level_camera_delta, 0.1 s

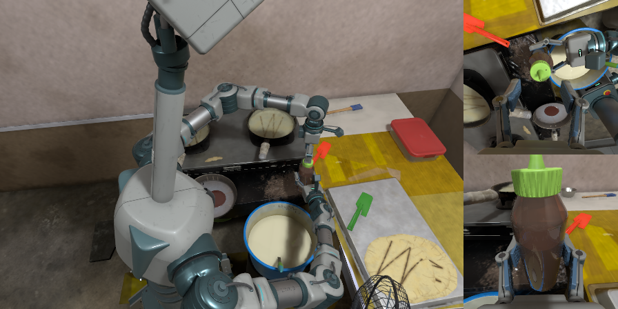R 251 990 771, -10 16 98, 99 -1 11, 59. L 246 849 764, 0 100 -1, -21 -1 -98, 64. Base. Camera 1133, -4 74 67, 100 6 0

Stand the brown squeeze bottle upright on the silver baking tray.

R501499499500502500491 L485468506500493500500 B500500500
